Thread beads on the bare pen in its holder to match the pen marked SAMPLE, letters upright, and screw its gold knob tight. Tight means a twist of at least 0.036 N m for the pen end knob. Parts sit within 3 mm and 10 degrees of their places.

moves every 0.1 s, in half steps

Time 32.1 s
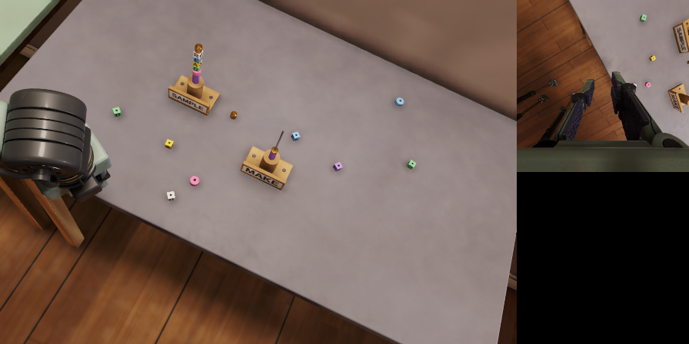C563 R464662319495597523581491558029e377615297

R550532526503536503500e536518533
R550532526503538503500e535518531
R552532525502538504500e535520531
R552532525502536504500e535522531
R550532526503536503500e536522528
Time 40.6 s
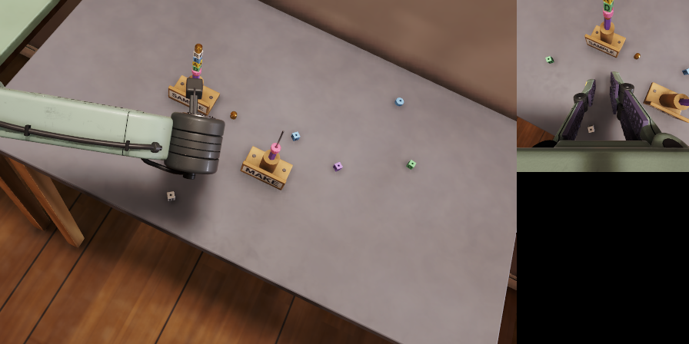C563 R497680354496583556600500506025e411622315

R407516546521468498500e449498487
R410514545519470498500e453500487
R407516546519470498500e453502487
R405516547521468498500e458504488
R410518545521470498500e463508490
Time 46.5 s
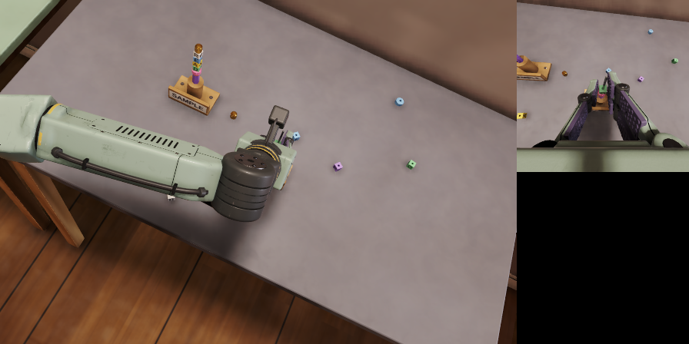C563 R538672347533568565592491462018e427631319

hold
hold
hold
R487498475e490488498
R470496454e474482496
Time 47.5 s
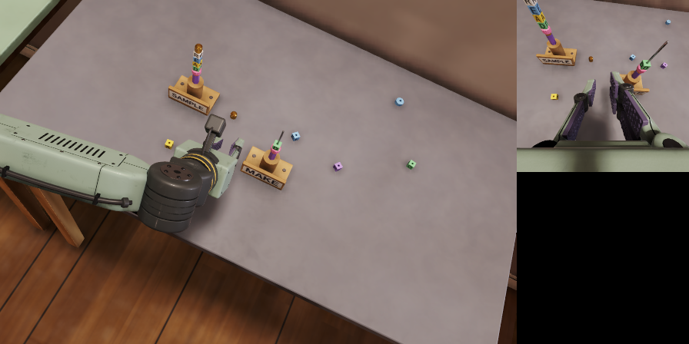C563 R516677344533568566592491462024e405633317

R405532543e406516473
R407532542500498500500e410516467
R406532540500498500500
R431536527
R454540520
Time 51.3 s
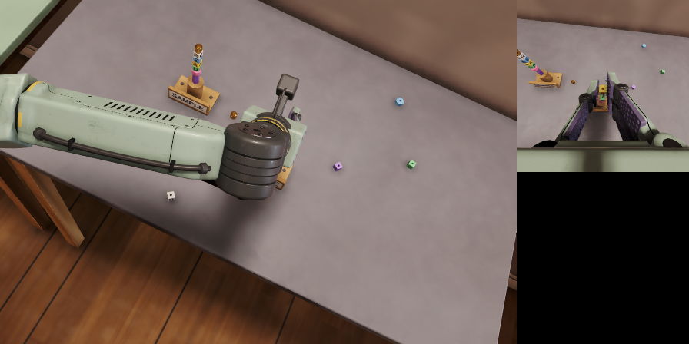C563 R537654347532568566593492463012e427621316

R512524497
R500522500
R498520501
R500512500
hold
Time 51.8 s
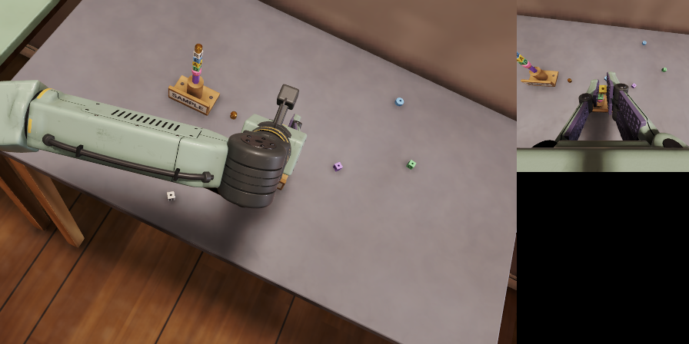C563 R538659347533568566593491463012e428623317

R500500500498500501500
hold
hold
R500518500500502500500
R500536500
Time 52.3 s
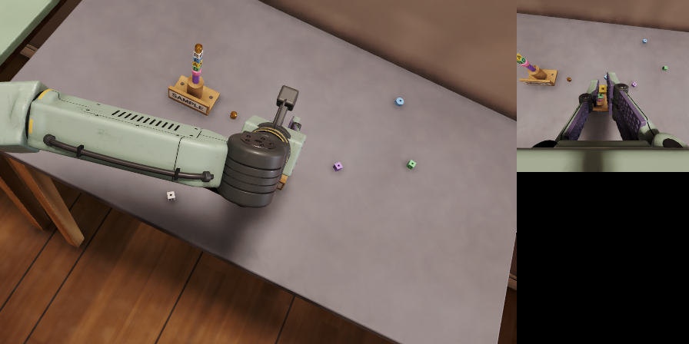C563 R538661347533568565592491462012e428624317

R500548500
R500544500
R500528500
R500512500500500500512
R500504500500502500500
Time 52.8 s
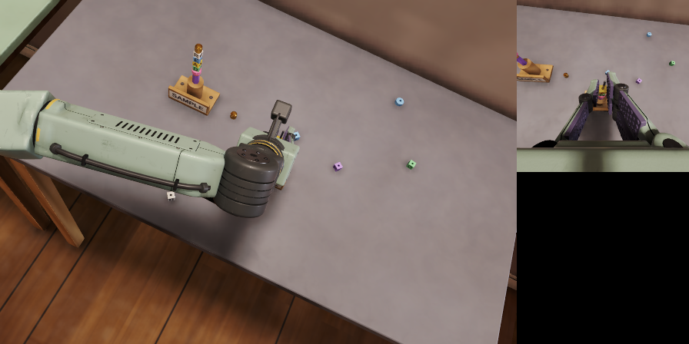C563 R538669347533568565592491462013e428628318

hold
hold
R500500500501500502500
hold
hold
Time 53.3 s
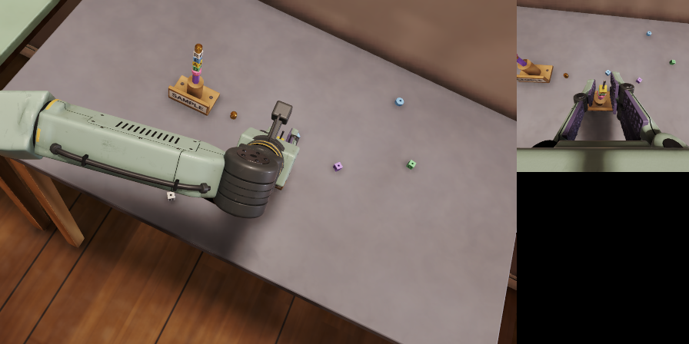C563 R538669347533568565592492461025e428629318

R490496472502496499500
R488492446501488497500e510478493
R519492453503476497500
R555496476506466498500
R574504501507462497500
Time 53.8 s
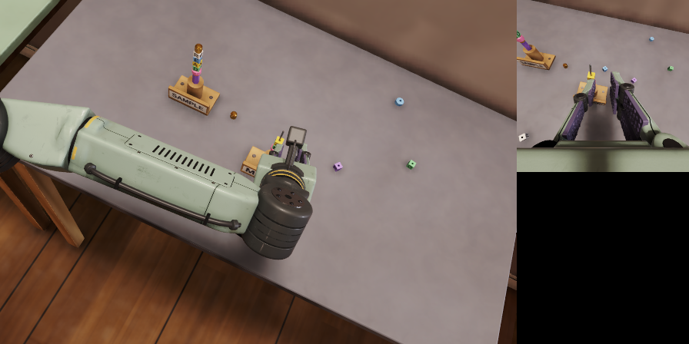C563 R542668339524566571597491476025e439625316

R572508517507462497500
R556516530507462497500
R541526541507460495500
R521538554508460494500
R506546565509460496500
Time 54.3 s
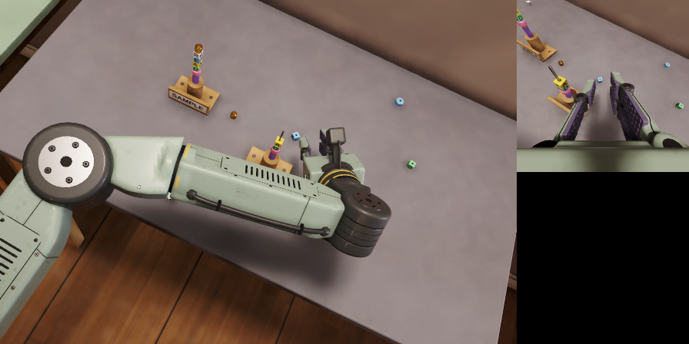C563 R555675350495561579598488515025e466632310

R495552570509464496500e549536481
R490556572508464494500
R491556560507472495500
R497554543504482498500
R501540523502492499500
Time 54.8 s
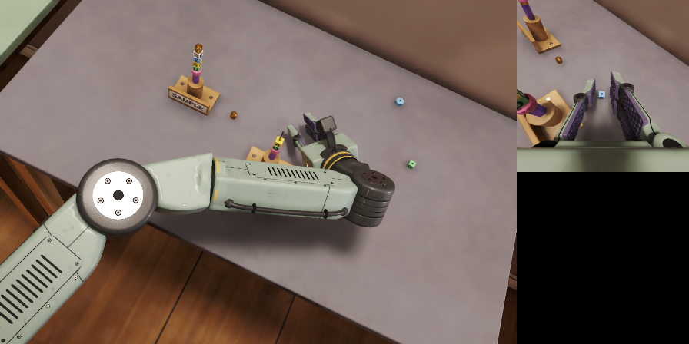C563 R553688364477557579591484538025e478643304

R501528508
R499514503
hold
hold
hold
hold
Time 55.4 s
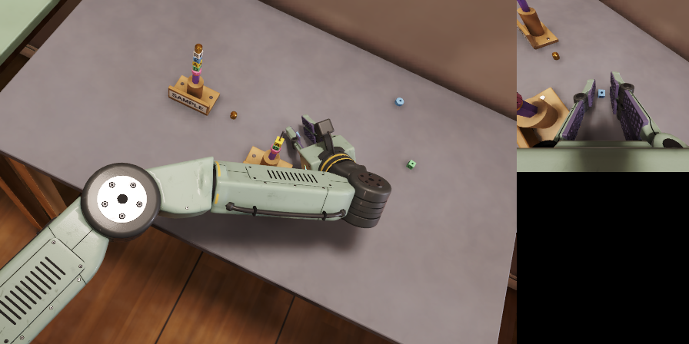C563 R554692365477557579591484539025e479645304

R501514502
R503526501501500502500
R502526499
R502514499500500500484
R500506500
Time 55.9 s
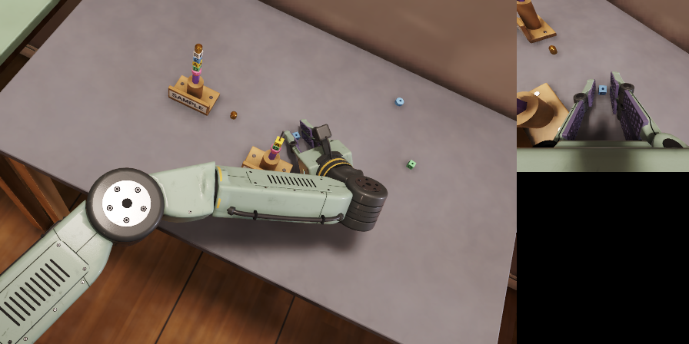C563 R554696366476557579591484539025e480648304

hold
hold
hold
hold
hold
hold
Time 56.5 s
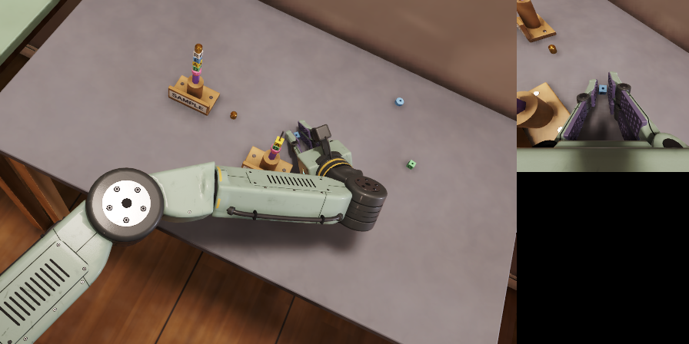C563 R554696366476557579591484539014e480648304

hold
hold
hold
R500470500499504498500
R500438500499508498500e479458511
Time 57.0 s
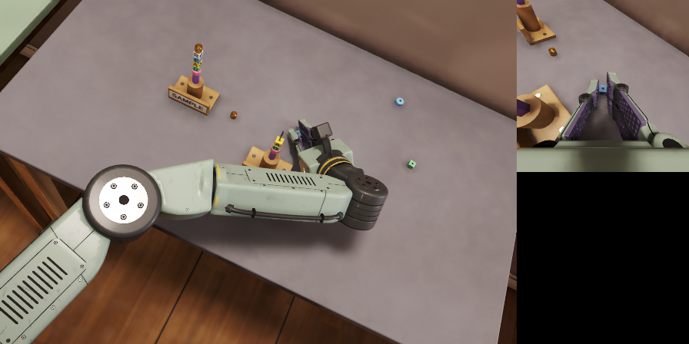C563 R554692365478557579591483537013e479647304

R497410499500516500500e464440518
R498400496500526500500e451434523
R497400497500532500500
R496408495500536500500
R495420493500536500500
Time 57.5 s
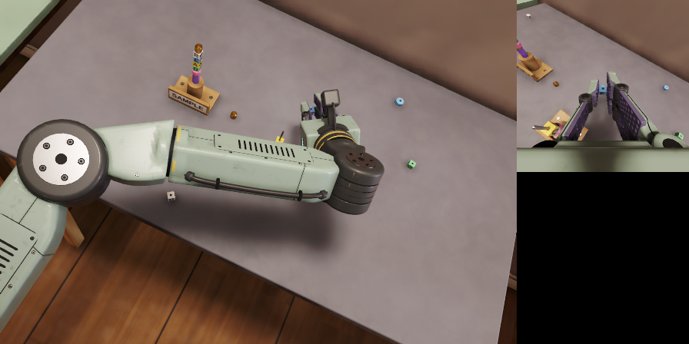C563 R553670364497557582598483515013e465631310

R492428491500538500500
R483436481500538500500e418456516
R474448470500538500500e409464515
R459464455498538501500e401498523
R443478444498536501500e390514523
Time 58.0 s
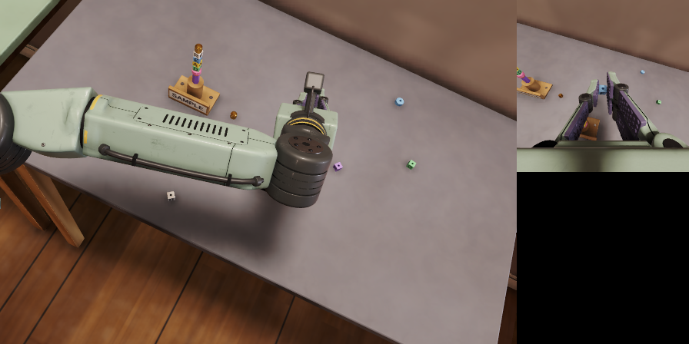C563 R546653356528557577596484477013e442623315

R441494445500530500500e397510514
R450508450500524500500
R471522469
R489530489498504501500
R500530500
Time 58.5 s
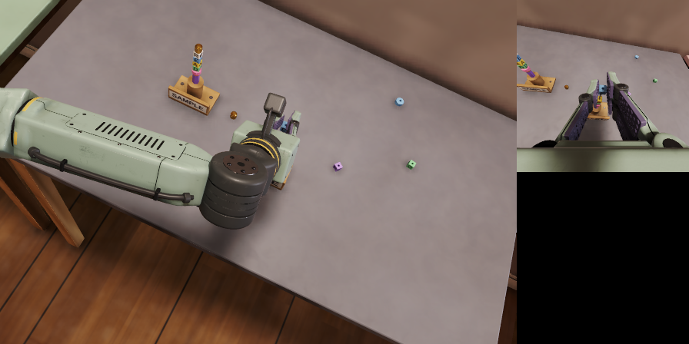C563 R537657347539556573591484463013e424626317

R500522500
R500510500
hold
R500502500
hold
R500504500
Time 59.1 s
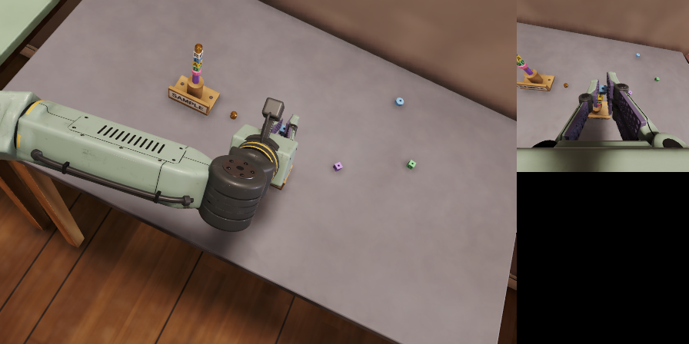C563 R537659347539557573592484463013e424627318

R500524500
R500544500
R500538500
R500518500500498500511
hold
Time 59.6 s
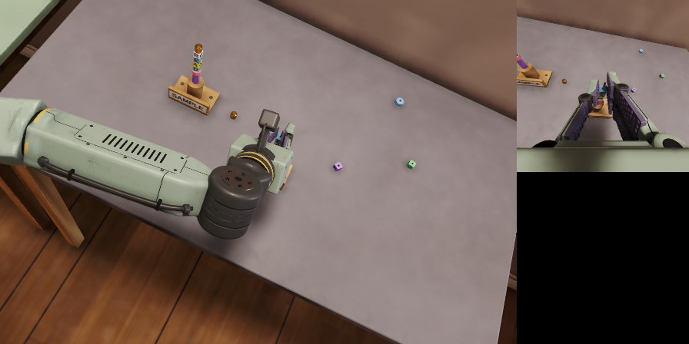C563 R537666347539556573592484464013e424631319

hold
R500500500498502501500
hold
hold
hold
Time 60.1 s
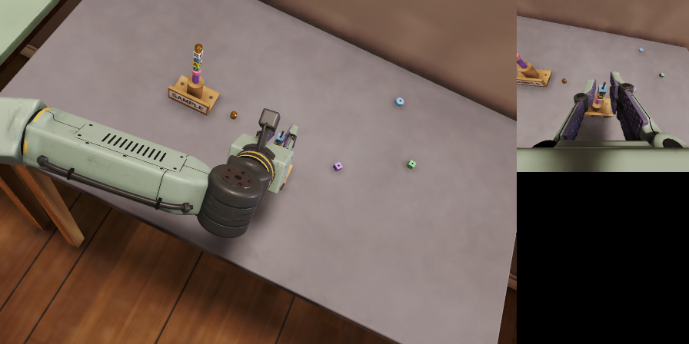C563 R537666347539557572592484463024e424631319

R487498475500496500500
R471498447500490500500e498484496
R446510440499480498500e496484495
R427526451497468499500
R416540466497462497500
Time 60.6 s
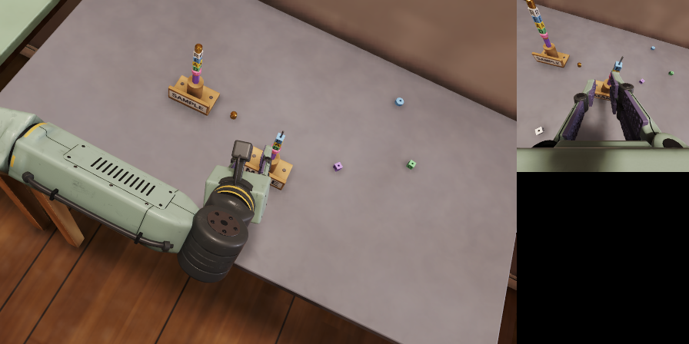C563 R527669336530557576595483476024e423629318

R414546476497460497500
R411548481495460498500e494514502
R411548481495460498500e494486496
R413546481495460498500e498464490
R417544483497460499500e499468492
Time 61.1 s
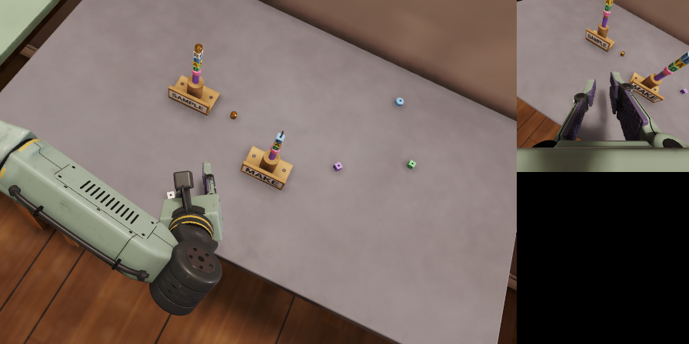C563 R502682330501560580597479514024e421627318

R431548486497468499500e499494498
R452548490497480499500e500500500
R473540494e506492498
R490526498498496501500e509486496
R498512501
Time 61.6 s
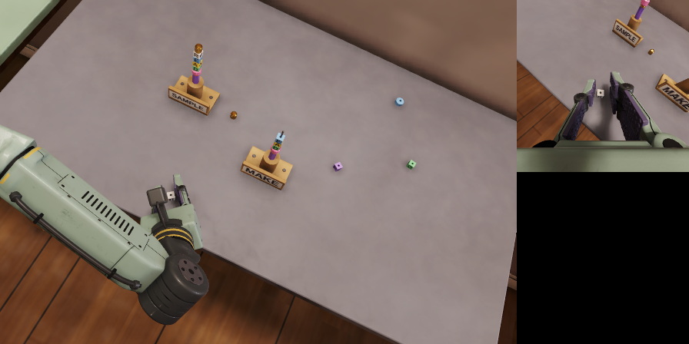C563 R493691328492560579594478527024e421625317

R500506500
hold
hold
hold
R499512498500502500500
R501524497501504502500
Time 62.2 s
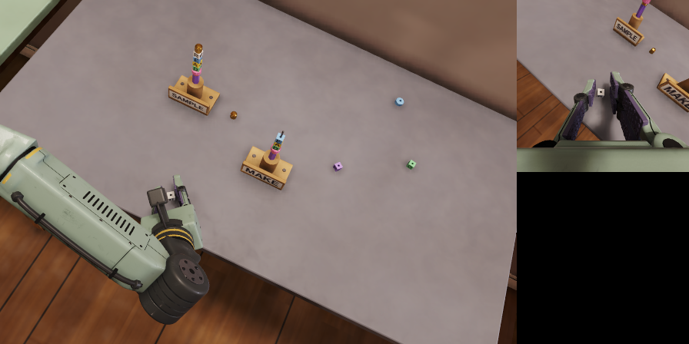C563 R493693328492561579594478527024e422625317

R501524497
R499514498500500500485
R498506501
hold
R500500500
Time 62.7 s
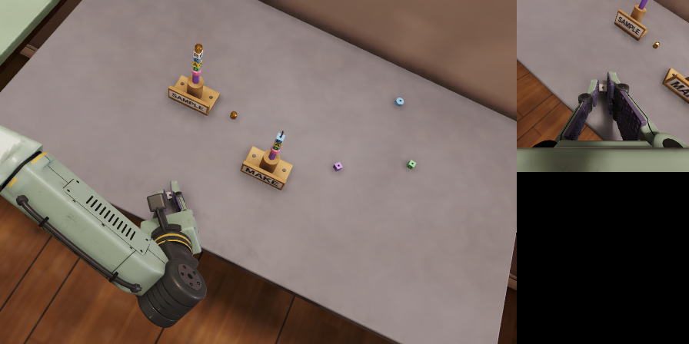C563 R493696328492561579594479526013e423627318

hold
hold
hold
hold
R505476502499504498500
R514448507499508498500
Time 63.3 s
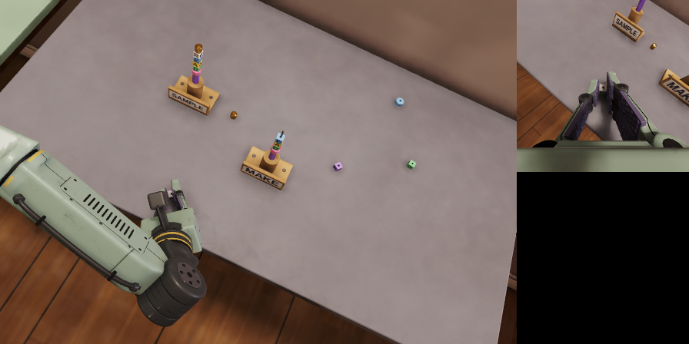C563 R494693328494561579595478524013e422626317

R533430516500516500500
R551428524500524500500e484456483
R566426528500530500500e482482493
R569426529500534500500e478506501
R565432531502534499500e481510502
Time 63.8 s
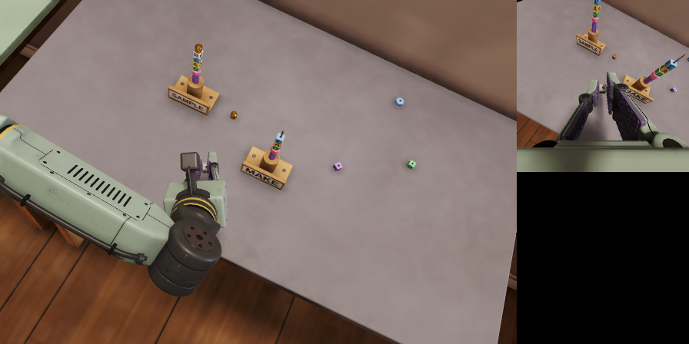C563 R509673335513561578598479500013e417620315

R568428532502534499500e487522506
R567430530501532497500e494524507
R570430531501532497500e499506503
R572436532502532499500
R574448531502530499500
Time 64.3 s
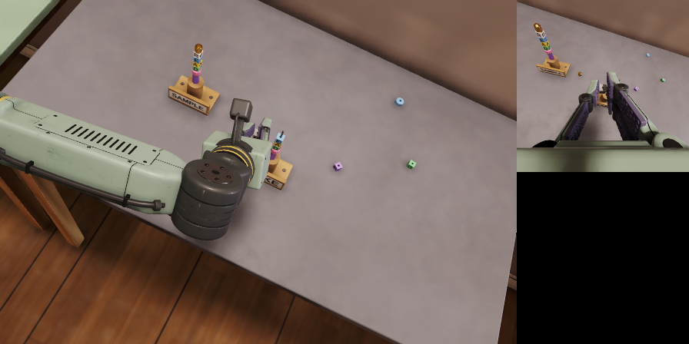C563 R528655343535561571594479472013e417622316

R566476528501524497500
R553506523499516498500
R532520513
R510524502
R499524498
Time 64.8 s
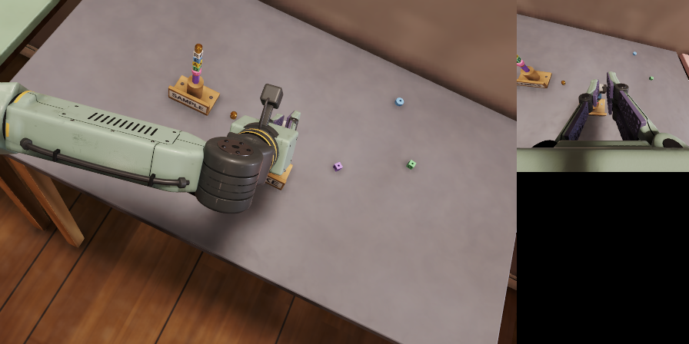C563 R537657347542561567590478464013e422626317

R500522500
R500514500
hold
hold
hold
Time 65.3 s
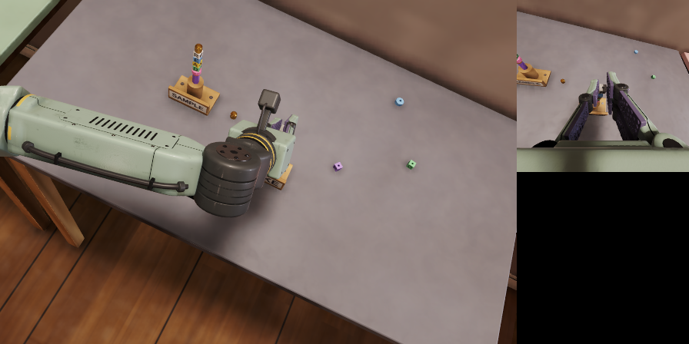C563 R537659347542561567591478464013e422627318

R500512500
R500522500500498500500
R502520499
R502512499500500500511
R500504500501500502500
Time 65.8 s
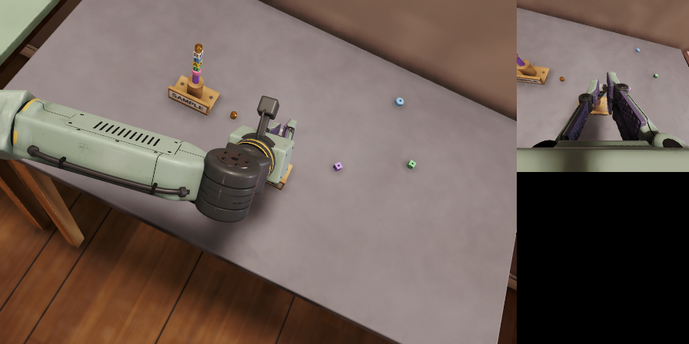C563 R537663347541561568591478464014e422629318

hold
hold
hold
hold
R497472503496500502500e499478494
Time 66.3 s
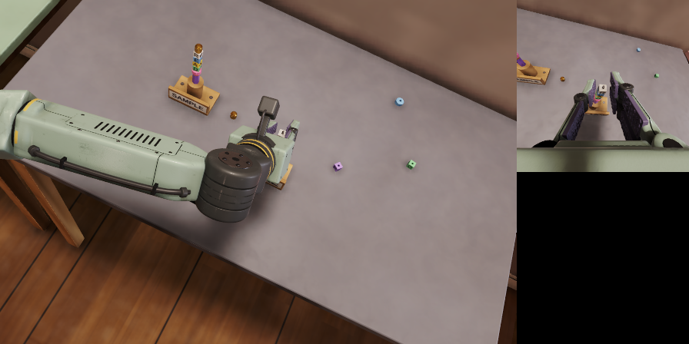C563 R537663347541561568591479464024e422629318

R494446511489498505500
R485446530480494509500
R476470550471492514500
R472500558467492514500
R473522553467492514500
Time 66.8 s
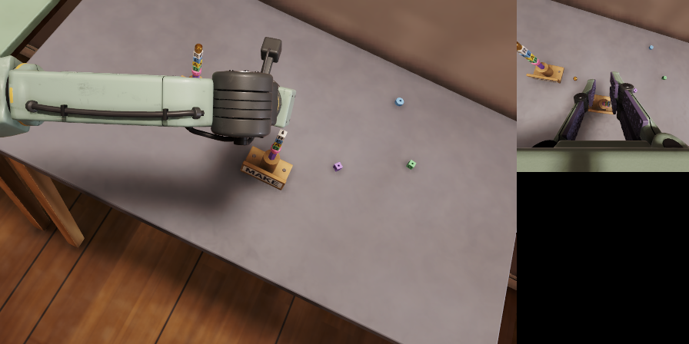C563 R532654356531577556594481473024e424624317

R476542545467490514500
R480556539468490516500
R483564536468490516500
R482568534467490514500e545524504
R481568532467492514500
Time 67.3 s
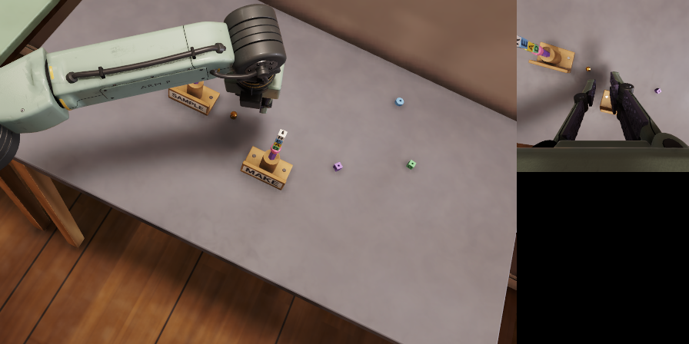C563 R526671368514595527599489488024e434631318

R482568534468492516500
R484568533468490516500
R483566531470490515500
R485562526478494509500
R488556523487496506500
